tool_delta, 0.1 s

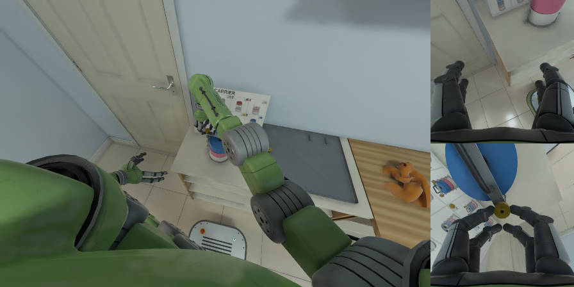R -52 580 490, 0 100 0, -76 0 -65, 23, tips 18 -19 147, 18 20 146, -18 8 144, -18 -8 144. L -302 635 298, 39 68 62, 77 13 -62, 126, tips 18 74 147, 18 -74 147, -18 -74 147, -18 74 147. Base. Camera 768, 0 83 56, 100 0 0

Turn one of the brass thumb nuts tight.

R502492500500500555485t500502499i500496499m500505501r500495502 L500500500 B500500500
